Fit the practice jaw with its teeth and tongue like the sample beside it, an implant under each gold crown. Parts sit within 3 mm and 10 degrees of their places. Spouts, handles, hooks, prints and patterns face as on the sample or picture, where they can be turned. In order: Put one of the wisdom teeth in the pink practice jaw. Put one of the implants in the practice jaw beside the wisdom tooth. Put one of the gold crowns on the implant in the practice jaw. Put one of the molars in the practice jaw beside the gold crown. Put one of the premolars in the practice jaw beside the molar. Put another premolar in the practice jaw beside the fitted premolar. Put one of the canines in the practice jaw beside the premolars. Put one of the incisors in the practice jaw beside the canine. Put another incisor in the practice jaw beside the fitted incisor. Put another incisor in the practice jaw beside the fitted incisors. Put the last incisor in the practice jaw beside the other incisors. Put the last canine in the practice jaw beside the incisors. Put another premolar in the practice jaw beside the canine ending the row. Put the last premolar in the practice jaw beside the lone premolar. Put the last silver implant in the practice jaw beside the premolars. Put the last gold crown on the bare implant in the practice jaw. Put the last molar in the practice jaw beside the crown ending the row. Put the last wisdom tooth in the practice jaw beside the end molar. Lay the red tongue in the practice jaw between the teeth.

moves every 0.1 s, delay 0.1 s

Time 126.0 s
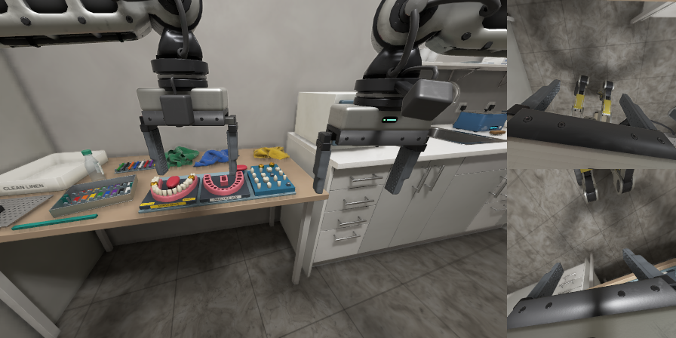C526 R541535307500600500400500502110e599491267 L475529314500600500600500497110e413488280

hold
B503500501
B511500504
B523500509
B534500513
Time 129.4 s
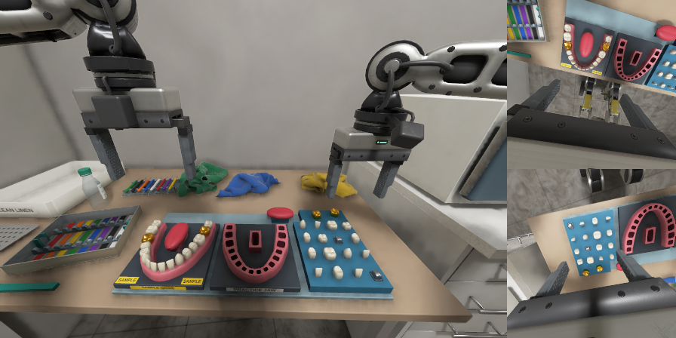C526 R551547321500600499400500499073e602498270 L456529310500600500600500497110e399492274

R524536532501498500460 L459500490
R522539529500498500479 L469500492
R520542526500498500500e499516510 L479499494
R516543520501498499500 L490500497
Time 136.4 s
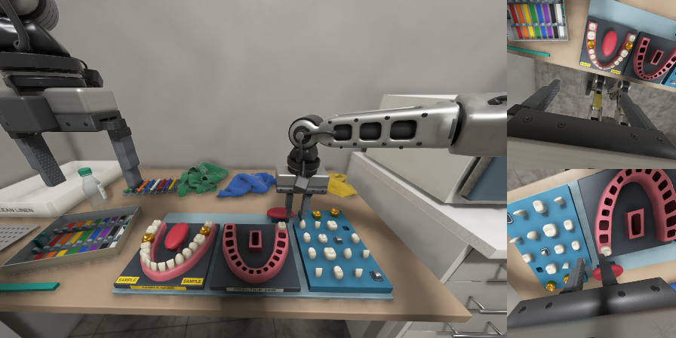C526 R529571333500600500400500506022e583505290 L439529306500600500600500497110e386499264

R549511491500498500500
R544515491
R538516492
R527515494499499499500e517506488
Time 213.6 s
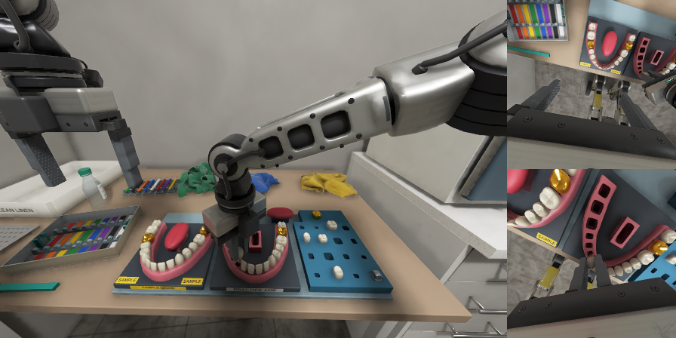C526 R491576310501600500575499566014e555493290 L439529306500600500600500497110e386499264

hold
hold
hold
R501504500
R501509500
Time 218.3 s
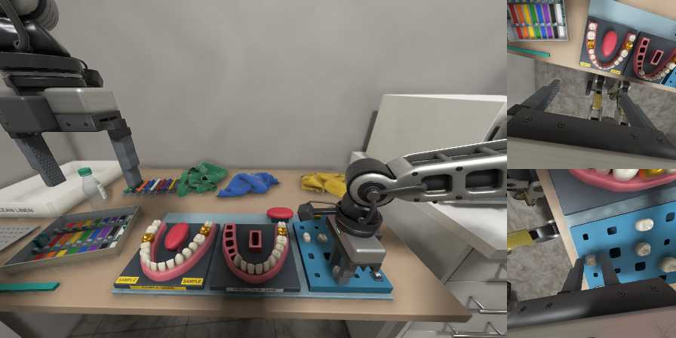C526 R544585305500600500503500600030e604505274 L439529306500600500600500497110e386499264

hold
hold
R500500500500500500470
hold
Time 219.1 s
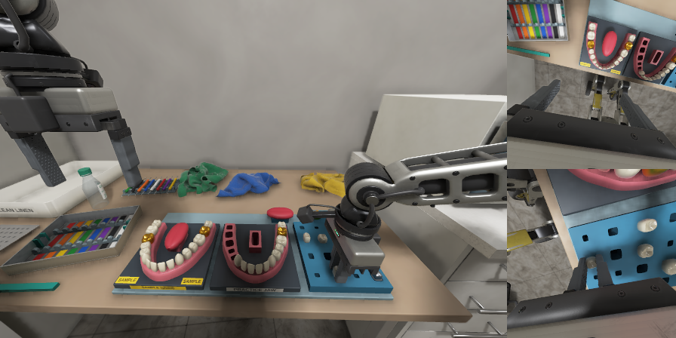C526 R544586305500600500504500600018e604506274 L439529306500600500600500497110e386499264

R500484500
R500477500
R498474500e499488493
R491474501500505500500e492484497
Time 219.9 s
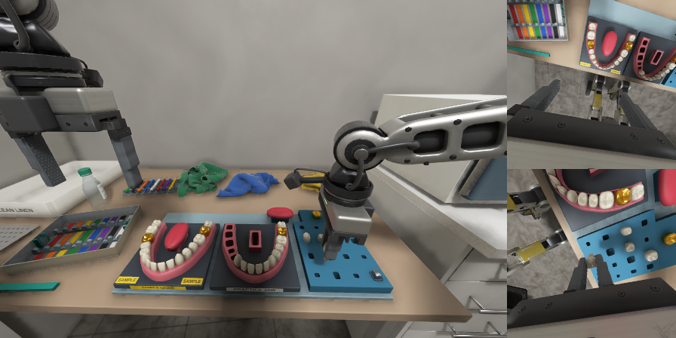C526 R534569307500600500521500598018e598497274 L439529306500600500600500497110e386499264

R454485506500519500500
R454487506500519500500e456485512
R453489506500519500500e455486510
R452491507500519501500e455491509
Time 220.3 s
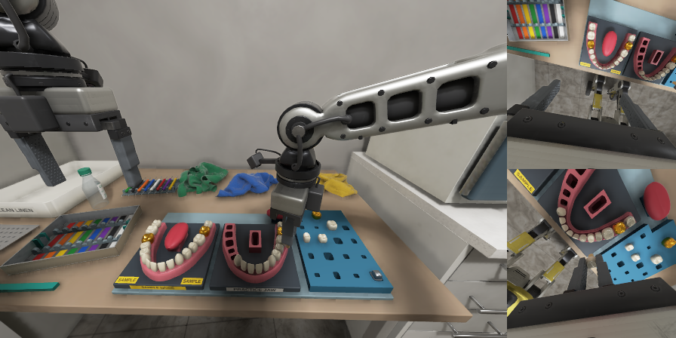C526 R514563310501600500547500588018e580490281 L439529306500600500600500497110e386499264

R452495507500519501500
R453502506500519500500
R457510506501519500500
R471524504501519501500
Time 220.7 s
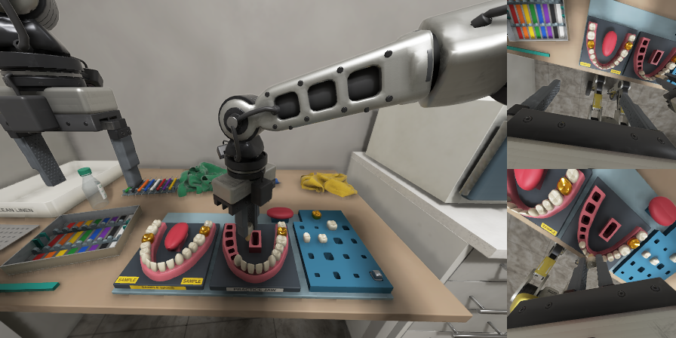C526 R494562313501600499570500571018e560488285 L439529306500600500600500497110e386499264

R486534502500519501500
R496531501500515500500
R499522500500511500500
R501511500
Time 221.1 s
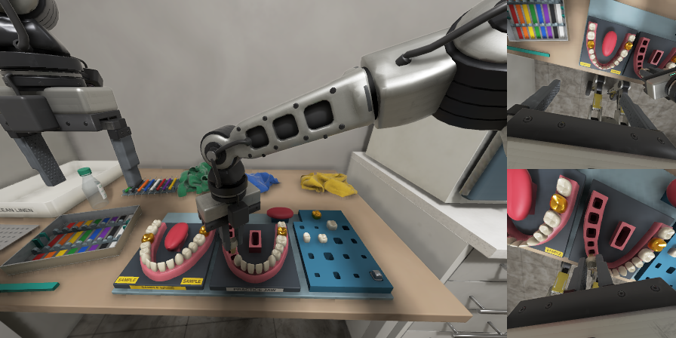C526 R488574314500600500585500552018e550492288 L439529306500600500600500497110e386499264

R501504500
hold
hold
R501504500
R501508501
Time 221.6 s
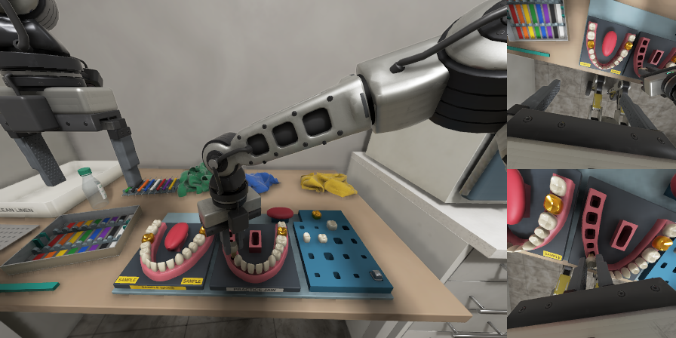C526 R488576314500600500587500550018e550492289 L439529306500600500600500497110e386499264

R500511501500501500500
R500512500
R500512499e495501501
R500517499
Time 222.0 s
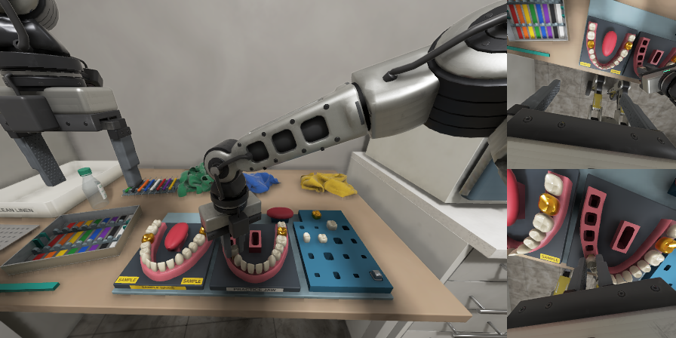C526 R488579314500600500587500549018e549494290 L439529306500600500600500497110e386499264

R500518500
R500518500
hold
hold
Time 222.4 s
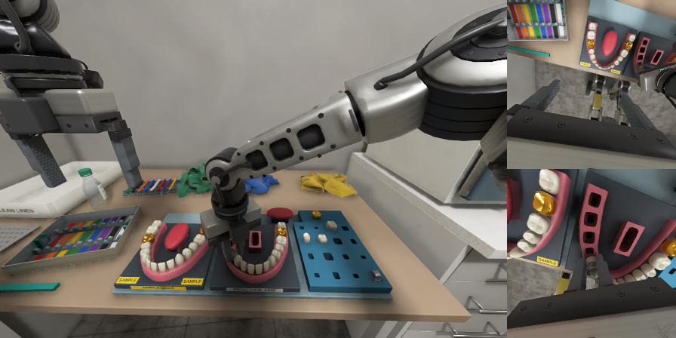C526 R488582314500600500587500549018e548495291 L439530306500600500600500497110e386499264

hold
R501507499
R501502499500499500510
R500501499
hold
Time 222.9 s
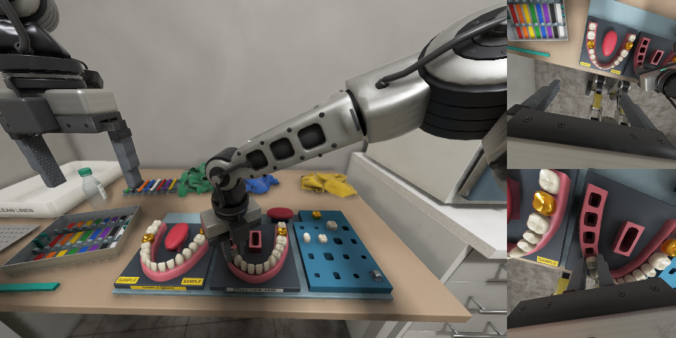C526 R489582314500600500587500549028e548494290 L439530306500600500600500497110e386499264

R500499500500500500500
R500498500
R500491500
R500482501
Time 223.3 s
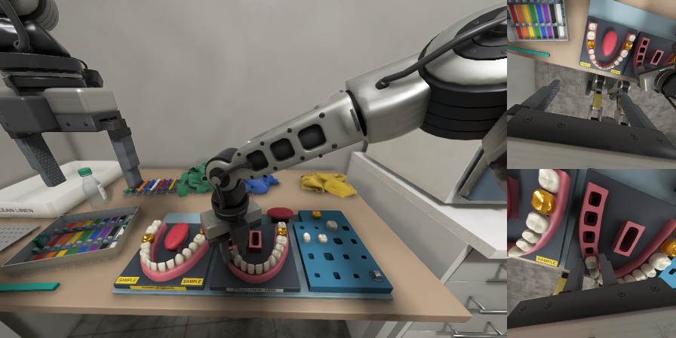C526 R489582314500600500587500549028e548494290 L439529306500600500600500497110e386499264

R504475502500496500500
R510473503500491500500
R519481506500486500500
R527490509500482500503
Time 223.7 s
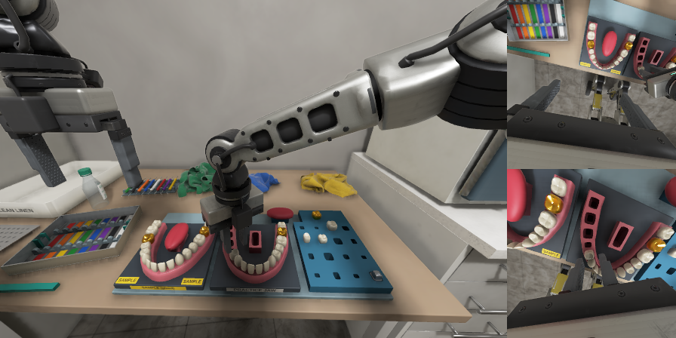C526 R490573315500600500584500555028e552491288 L439529306500600500600500497110e386499264

R532498511500481500500
R533501511500481500500
R532504511500481499500
R532505511500481499500
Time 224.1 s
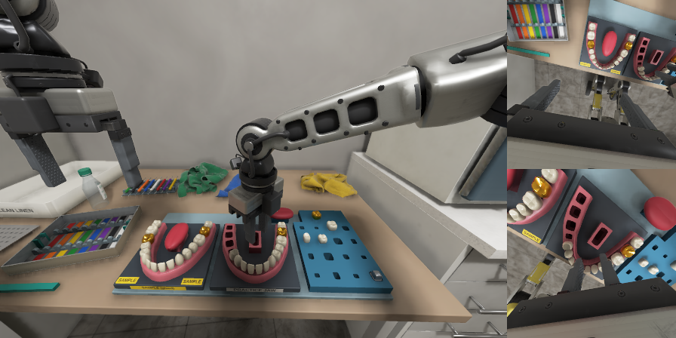C526 R503570319500600500566500575031e564492288 L439530306500600500600500497110e386499264

R532506511500481500500
R532507511500481500500e524508497
R531508510500481500500
R530509511500480500500
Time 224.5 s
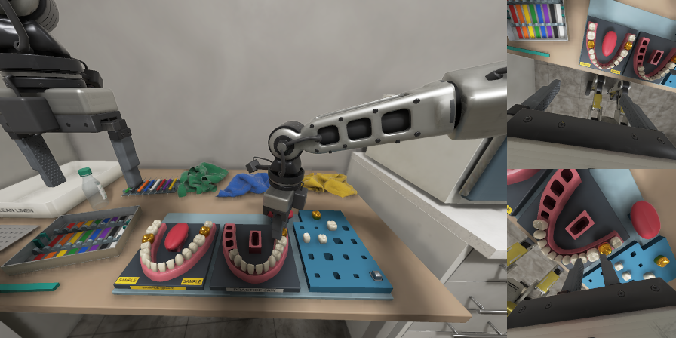C526 R517573323500600500543500590031e576496287 L439529306500600500600500497110e386499264

R531511511500480500500
R529512510500481499500
R523512508500485499500
R516511506500489500500
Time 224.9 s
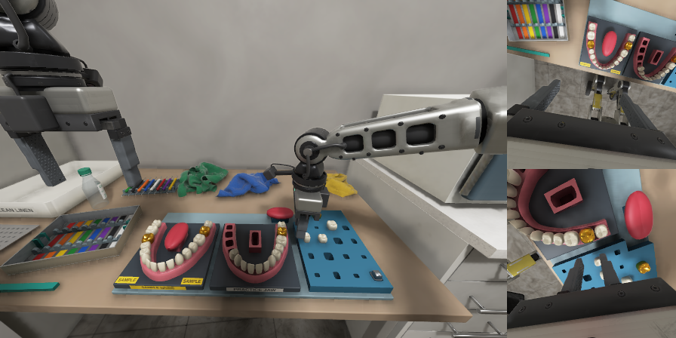C526 R529577327500600500515500599031e585501286 L439529306500600500600500497110e386499264

R509507503500494500500
hold
hold
hold
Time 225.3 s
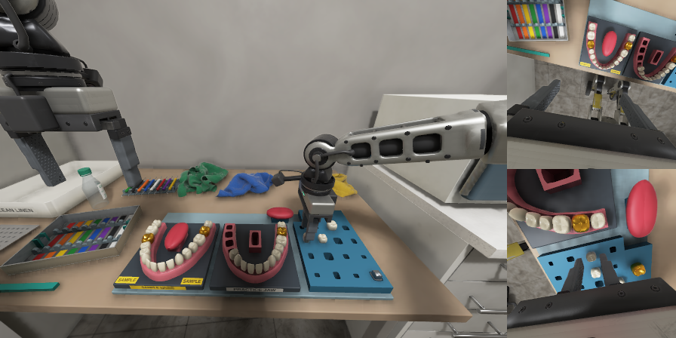C526 R534580329500600500505500600031e588504286 L439529306500600500600500497110e386499264

R499505500500498500500
R499510500500495500500
R500513499
R500512500
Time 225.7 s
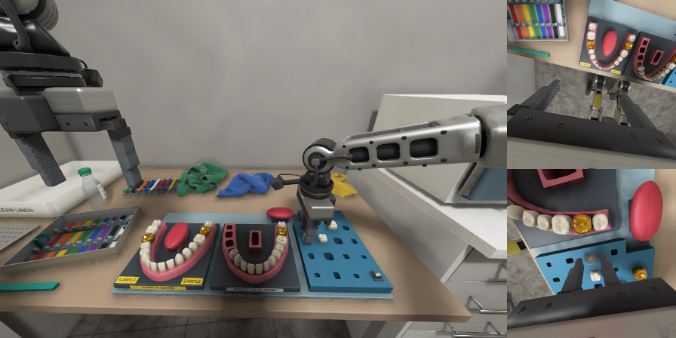C526 R534583329500600500501500600031e588505287 L439529306500600500600500497110e386499264

R500508500
R500505500
hold
hold
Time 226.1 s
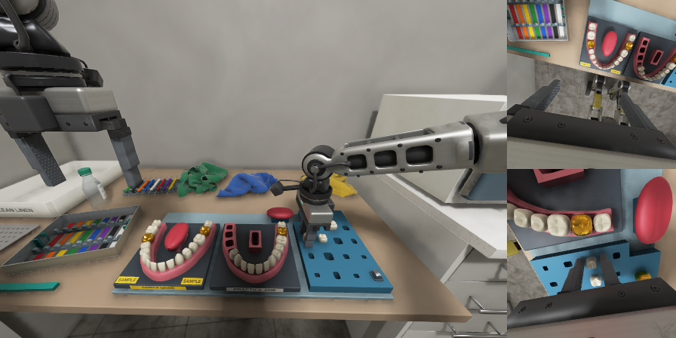C526 R534586329500600500500500600031e588507287 L439529306500600500600500497110e386499264

R500499500500500500469
hold
hold
R500500501
R500499501
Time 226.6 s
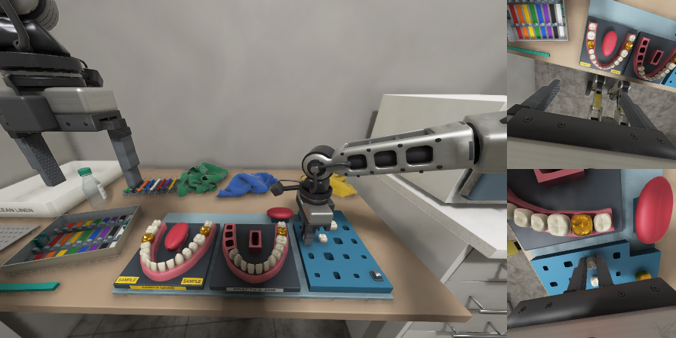C526 R534586329500600500500500600018e588507287 L439529306500600500600500497110e386499264

R500492500
R500483500e500490495
R500476499
R499474499500501500500
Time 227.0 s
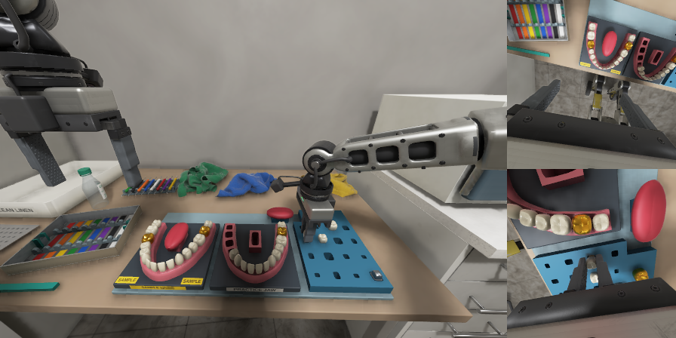C526 R534582329500600500500500600018e588505286 L439529306500600500600500497110e386499264

R492475498500506500500
R483477497500512500500
R475480495500516500500
R470483493500518500500
